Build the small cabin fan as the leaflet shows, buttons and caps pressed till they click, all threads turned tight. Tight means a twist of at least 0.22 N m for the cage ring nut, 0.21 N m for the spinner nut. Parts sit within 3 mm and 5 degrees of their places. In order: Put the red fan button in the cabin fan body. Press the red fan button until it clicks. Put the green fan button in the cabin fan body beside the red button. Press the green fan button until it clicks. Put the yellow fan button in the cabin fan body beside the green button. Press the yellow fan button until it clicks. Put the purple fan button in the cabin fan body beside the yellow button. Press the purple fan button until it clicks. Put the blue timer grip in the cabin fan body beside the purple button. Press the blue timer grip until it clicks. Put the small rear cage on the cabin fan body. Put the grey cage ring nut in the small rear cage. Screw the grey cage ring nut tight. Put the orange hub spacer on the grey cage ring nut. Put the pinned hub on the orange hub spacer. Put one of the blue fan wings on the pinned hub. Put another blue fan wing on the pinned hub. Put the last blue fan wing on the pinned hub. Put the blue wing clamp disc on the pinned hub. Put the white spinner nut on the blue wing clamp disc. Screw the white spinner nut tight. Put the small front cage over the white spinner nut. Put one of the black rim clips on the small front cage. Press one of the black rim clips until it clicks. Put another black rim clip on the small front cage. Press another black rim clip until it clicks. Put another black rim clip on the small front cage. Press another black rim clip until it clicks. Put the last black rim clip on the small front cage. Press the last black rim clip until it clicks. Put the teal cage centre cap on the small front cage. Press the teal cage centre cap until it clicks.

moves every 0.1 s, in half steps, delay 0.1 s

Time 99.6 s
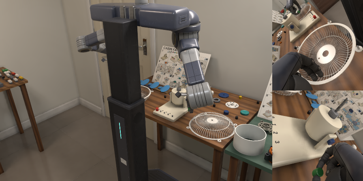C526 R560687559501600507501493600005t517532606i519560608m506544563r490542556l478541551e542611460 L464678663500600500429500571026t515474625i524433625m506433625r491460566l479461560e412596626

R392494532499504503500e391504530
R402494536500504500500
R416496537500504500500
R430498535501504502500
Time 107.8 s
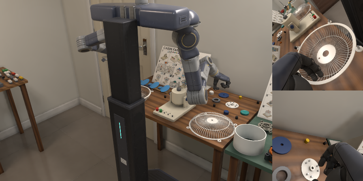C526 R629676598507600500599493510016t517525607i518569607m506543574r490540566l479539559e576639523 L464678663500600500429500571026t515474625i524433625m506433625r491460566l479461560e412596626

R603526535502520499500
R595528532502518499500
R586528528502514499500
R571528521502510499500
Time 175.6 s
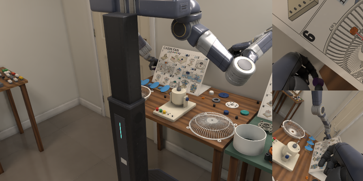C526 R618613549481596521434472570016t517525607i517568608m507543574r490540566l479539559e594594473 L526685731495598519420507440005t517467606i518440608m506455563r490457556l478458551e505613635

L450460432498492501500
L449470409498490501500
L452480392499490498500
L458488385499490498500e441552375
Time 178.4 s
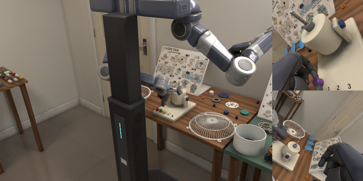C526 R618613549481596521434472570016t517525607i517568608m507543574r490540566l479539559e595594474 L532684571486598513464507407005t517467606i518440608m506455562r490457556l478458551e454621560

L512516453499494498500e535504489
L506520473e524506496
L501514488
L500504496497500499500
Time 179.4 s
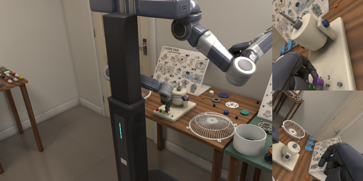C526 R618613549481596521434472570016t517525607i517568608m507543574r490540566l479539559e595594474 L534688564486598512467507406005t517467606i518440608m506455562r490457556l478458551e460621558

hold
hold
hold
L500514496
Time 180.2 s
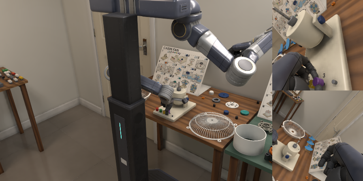C526 R618613549481596521434472570016t517525607i517568608m507543574r490540566l479539559e595594474 L534692564486598512467507406005t517467606i518440608m506455562r490457556l478458551e461622558

L492508508
L495508504
L498508501
hold
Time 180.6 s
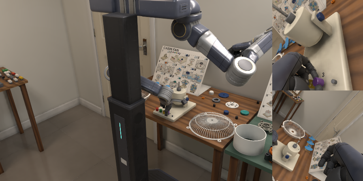C526 R618613549481596521434472570016t517525607i517568608m507543574r490540566l479539559e595594474 L534695564486598512467507406005t517467606i518440608m506455562r490457556l478458551e461622559

hold
hold
Lt500496498i501505497
Lt500500499i500501500
Lt500502500i500499500
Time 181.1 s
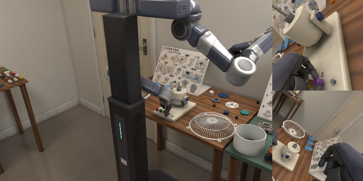C526 R618613549481596521434472570016t517525607i517568608m507543574r490540566l479539559e595594474 L534695564486598512467507406005t517468606i518440608m506455562r490457556l478458551e461622559

Lt500503501i500497500
Lt500504502i500496500
Lt499507500i499493500m500501503r500501502l500501501
L497500499t500504499m500501506r500503503l501503503
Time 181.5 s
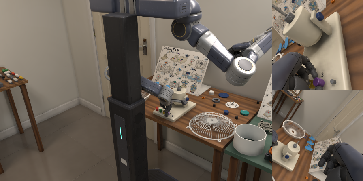C526 R618613549481596521434472570016t517525607i517568608m507543574r490540566l479539559e595594474 L534695564486598512467507406011t517472608i518436608m506455563r490457556l478458551e461622559

Lr500502506l500501504
Lm500500506r500501504l501502504
Lm500500506r500500503l501501506
L498494501m500501505r500500502l501501504
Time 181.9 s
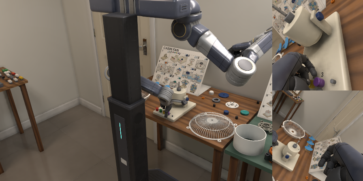C526 R618613549481596521434472570016t517525607i517568608m507543574r490540566l479539559e595594474 L534695564486598512467507406016t517475606i517431608m506456570r490460562l478461555e461622559

L498486501r500500502
L499480503m500500501r500500502l500500501
L501480506r500500502l500500501
L504488514r500500502
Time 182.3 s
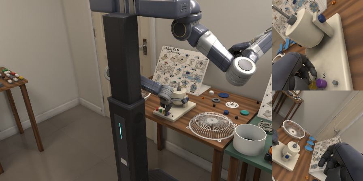C526 R618613549481596521434472570016t517525607i517568608m507543574r490540566l479539559e595594474 L534691565486598512467507406016t517475606i517431608m506457574r490460564l479461559e460622559

L509496525
L511504526
L504512514
L499516503
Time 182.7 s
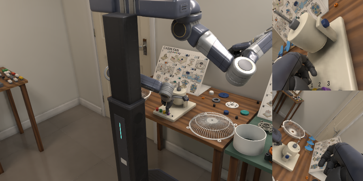C526 R618613549481596521434472570016t517525607i517568608m507543574r490540566l479539559e595594474 L536691569486598512467507406016t517475606i517431608m506456574r490460566l479461559e461623560

L497518499
L496520500
L495522502t501502503
L495522504t502503504
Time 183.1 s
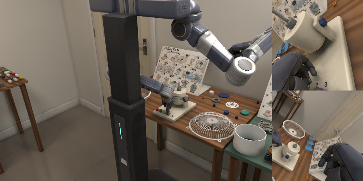C526 R618613549481596521434472570016t517525607i517568608m507543574r490540566l479539559e595594474 L537693568487598511467507406013t516472602i517431608m506456574r490460566l479461559e462623560

Lt502504505
Lt503505506
Lt504506507
Lt505507508
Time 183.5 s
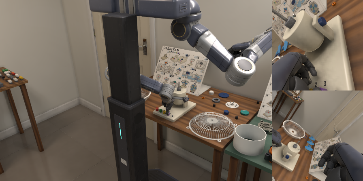C526 R617613549481596521434472570016t517525607i517568608m507543574r490540566l479539559e595594474 L537693568487599511467506406013t515472602i517431608m506456574r490460566l479461559e462623560

R499498503 L496506506t505507508
R500494504500502500500 L495486504t506507508
R501504508499504498500t499496500i499505500 L495460504503508501500t502503503i500502499
R500524509497508497500 L497430508502526499500t500496498i501505498m500500498r500500499l500500499
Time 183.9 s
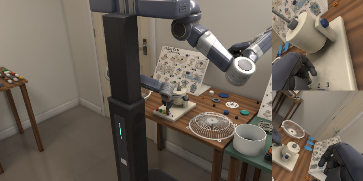C526 R618613550482596521435472571017t517524607i517569608m507543574r490540566l479539559e594594474 L536689569486598511465506407018t519477609i517432608m506456574r490460566l479461559e460623561

R498542510497512497500 L493412525498540496500t498496498i500501500m500500501r500500501l501500500e440502546
R497554512497514497500 L485412546497548497500t499498499m500500501r500500501e420484531
R498558514497514497500 L477424567497550497500l500500501e410468520
R500560515497514497500i500500499 L467446580497546499500e409454507
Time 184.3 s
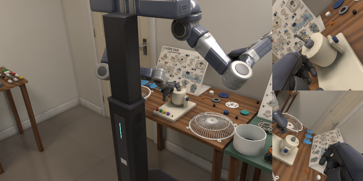C526 R618625552486597520442475578022t517521607i516573608m507543574r490540566l479539559e590599474 L534671578493599512436504424014t517474606i517433608m506457574r490460566l479461560e443620568

R502562514497514497500 L462462587499544498500e415448505
R504560514496514495500 L455476587499544498500e420440498
R504558514496516495500 L448486584497542499500e431440502
R500558515497514497500 L441492580497540499500e436450528
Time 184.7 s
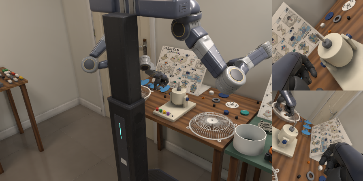C526 R620638555490598519450479584022t517521607i517573607m507543574r490540566l479539559e585605476 L525665596498599511414503449014t517474606i517433608m506456574r490460566l478461560e425608568

R500556515495514498500 L439496575499540498500e434458573
R502554514495514498500 L438498573497538499500e433454606
R503556516497514497500 L435500570496538502500e438440617
R503558516497514497500 L430502568498540501500e444416630
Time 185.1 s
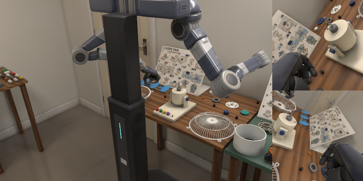C526 R621653559493598516461483590022t517521607i517573607m507543574r490540566l479539559e581610478 L509664613501600508402503481014t517474606i517433608m506456574r490460566l478461560e411596589

R502552514497512497500 L434502564498536501500e459410621
R502540510497510497500 L450502550498526501500e480442555
R503530507497508499500 L463502534498520501500e492482482
R502526505497506499500 L466500526498518501500e497502458
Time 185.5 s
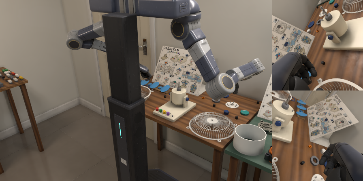C526 R622662562495599514467485593022t517521607i517573607m507543574r490540566l479539559e579613481 L499665624502600506400502500014t517474606i517433608m506456574r490460566l478461560e404583602

R500526504497506499500 L467500523498520501500e497504469
R501528506499508498500 L462502528498520501500e499502483
R503542512497512499500 L441506545498530501500e502508486
R503558516496514500500 L418508567496542502500e510528489
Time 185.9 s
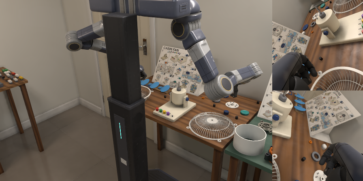C526 R622668563497599513473487595022t517521607i517573607m507543574r490540566l479539559e577615483 L490665631502600505401501516014t517474606i517433608m506456574r490460566l478461560e404584597

R503562516495514498500 L410508574496548502500e522550501
R504556514495514498500 L410510574496550502500e530560518
R502550510497512499500 L419518569497546503500e535560535
R503544507497510499500 L431524561498540505500e537552545
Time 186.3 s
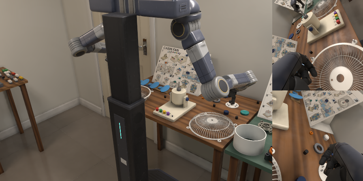C526 R623681566498600509482490598022t517521607i517573607m507543574r490540566l479539559e575619487 L471667647503600502413502549014t517474606i517433608m506456574r490460566l478461560e410596600

R502538505497510499500 L446534550498534505500e537546545
R502532504497508499500 L462542538500528504500e531532545
R499526503497506499500 L478542520500522504500
R500518500499504498500 L489534509500516504500
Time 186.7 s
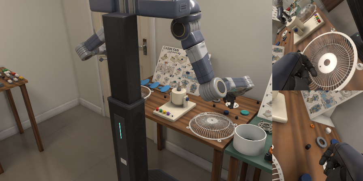C526 R624689567499600507488493599022t517521607i517573607m507543574r490540566l479539559e574621490 L462675655501600500425501567014t517474606i517433608m506456574r490460566l478461560e416603609

R499510498500502500500 L495520502501508502500
R498502496500502500500
hold
hold
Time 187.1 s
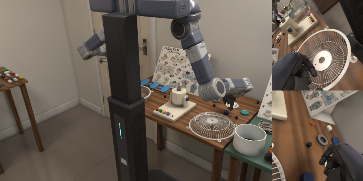C526 R624690567499600507490493599022t517521607i517573607m507543574r490540566l479539559e574621490 L461678656500600500428500569014t517474606i517433608m506456574r490460566l478461560e417603611

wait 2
L501500497
hold
R497498499 L501500497
hold
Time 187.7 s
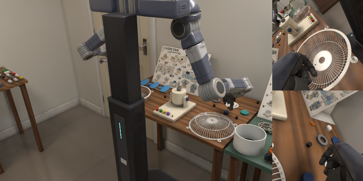C526 R623690567499600507490493599022t517521607i517573607m507543574r490540566l479539559e574621490 L461678656500600500428500569014t517474606i517433608m506456574r490460566l478461560e417603611

hold
hold
R501514497
R501530497
R501538497
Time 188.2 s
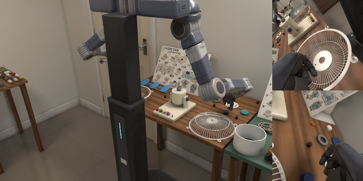C526 R624692567499600507490493599022t517521607i517573607m507543574r490540566l479539559e574622491 L462678656500600500428500569014t517474606i517433608m506456574r490460566l478461560e417603611

R501538497
R501532497
R499524498t500505499i500496500
R499514498
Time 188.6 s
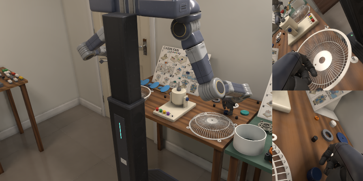C526 R624700567499600507490493599021t516522607i517572607m507543574r490540566l479539559e575623494 L462678656500600500428500569014t517474606i517433608m506456574r490460566l478461560e417603611

R499508498t501505500i501495501
Ri501495500
Ri501495500
Rt500501500i500495500
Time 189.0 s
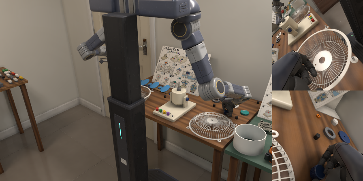C526 R624702567499600507490493599014t517526607i518567608m507543574r490540566l479539559e575623495 L462678656500600500428500569014t517474606i517433608m506456574r490460566l478461560e417603611

Rt500499499i500499499r500500499
Rt500503498i501496498m500500498r500500497l500500498
Rt500508497i501493496m500500497
Ri501493497m500500497r500500497l501500497
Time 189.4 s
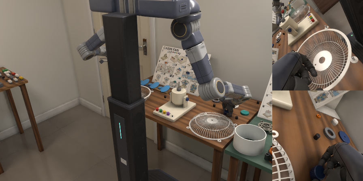C526 R624702567499600507490493599012t517527606i518565607m507543572r490540564l479539558e575623494 L462678656500600500428500569014t517474606i517433608m506456574r490460566l478461560e417603611

Rt501509497i502491497m500500497r500500497
R499496498m500500497r500500497l501501498
R495478498500502500500i501491497m500500497r500500497l500500498
R485460496500508500500t501509496m500500497r500500497l500500498
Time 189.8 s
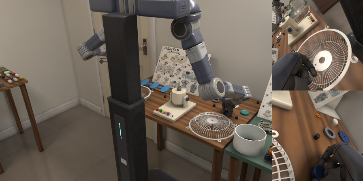C526 R624700567499600507490493599011t517527607i518564607m507543568r490540561l479540555e574623494 L462678656500600500428500569014t517474606i517433608m506456574r490460566l478461560e417603611

R459452492500514500500e453496457
R429454488500518500500m500500497r500501497l500501498e430492446
R413464486500522500500e416490448
R407474488501524502500e419482450
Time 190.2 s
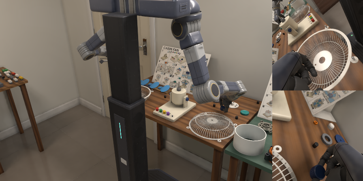C526 R611690565501600507504493600011t517528607i518564607m507544565r491541557l479540552e560621483 L462678655500600500428500569014t517474606i517433608m506456574r490460566l478461560e417603611

R400480485501524502500m500501498r499501499l500501499
R390484483501524502500
R381488483501526502500
R375490485499526503500m500501499r500501499l500501499
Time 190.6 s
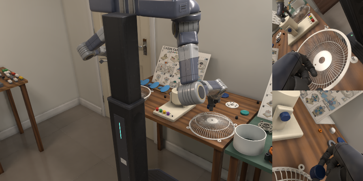C526 R591687562502600507520493598012t517528607i518564607m507544563r490541557l478541552e541613471 L461678656500600500428500569014t517474606i517433608m506456574r490460566l478461560e417603611

R376490487499526503500
R379490488501526502500
R384492490501526502500
R395494494501522502500
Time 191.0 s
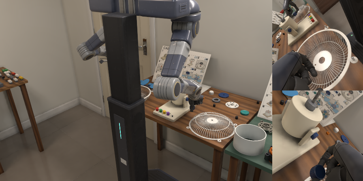C526 R561684558503600506542493590012t517528607i518564607m507545562r490542556l478542551e511601474 L461678655500600500428500569014t517474606i517433608m506456574r490460566l478461560e417603611

R409498496501518502500
R425504498501516502500
R445510498501514502500
R464518498500510500500
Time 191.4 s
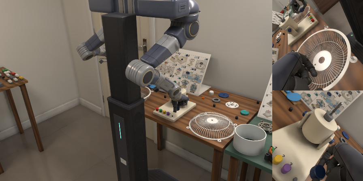C526 R544685558504600506554492584012t518528607i518564607m507545562r490542556l478542551e493589483 L461678656500600500428500569014t517474606i517433608m506456574r490460566l478461560e417603611

R482518499500506500500
R495510498
hold
hold
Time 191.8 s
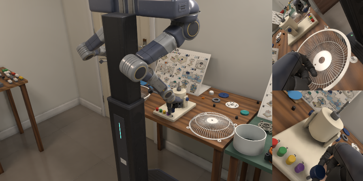C526 R541687558504600506556492582012t518528607i518564607m507545562r490542556l478542551e491588485 L461678655500600500428500569014t517474606i517433608m506456574r490460566l478461560e417603611

hold
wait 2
R504500498
hold
hold
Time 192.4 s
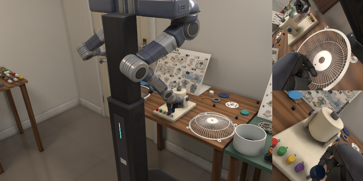C526 R542687558504600506556492582012t518528607i518564607m507545562r490542556l478542551e491588485 L461678656500600500428500569014t517474606i517433608m506456574r490460566l478461560e417603611

hold
R495518498
R492532497
R497528497
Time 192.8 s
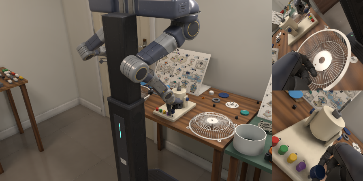C526 R541691557504600506556492582012t518528607i518564607m507545562r490542556l478542551e492590485 L461678655500600500428500569014t517474606i517433608m506456574r490460566l478461560e417603611

R504518498
R507512501
R507508501
R504508500
